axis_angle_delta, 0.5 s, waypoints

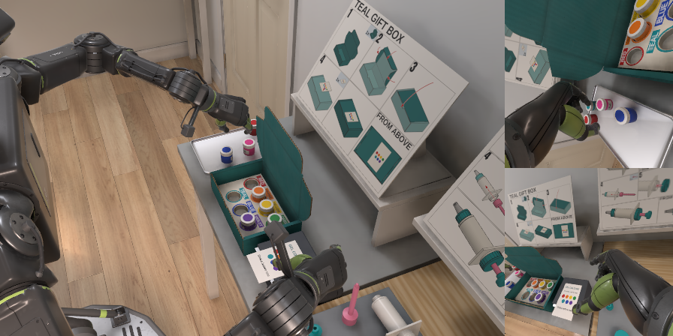R 509 -318 226, 5 74 -67, 100 -8 -1, 64, tips 15 -6 124, 16 101 125, 6 44 74, -10 40 66, -21 39 59. L 568 220 93, 23 40 -89, -87 50 0, 25, tips 15 -19 124, 15 -74 125, 7 -44 74, -10 -40 66, -21 -39 60. Base. Camera 227 -794 951, 26 68 -68, 93 -36 -1

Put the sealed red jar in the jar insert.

right position: 0.0 0.0 0.0; gripper: 6.4; thumb: 0.0 -0.1 0.0; index: 0.0 0.0 0.0; middle: 0.0 0.0 0.0; ring: 0.0 0.0 -0.1; little: 0.0 0.0 0.0
left position: 7.3 6.8 -2.3; rotation: 0.85 -0.53 0.02 2.9; gripper: 2.4; thumb: 0.0 0.0 0.0; index: 0.0 0.0 0.0; middle: 0.0 0.0 0.0; ring: 0.0 0.0 0.0; little: 0.0 0.0 0.0
base: 0.0 0.0 0.0
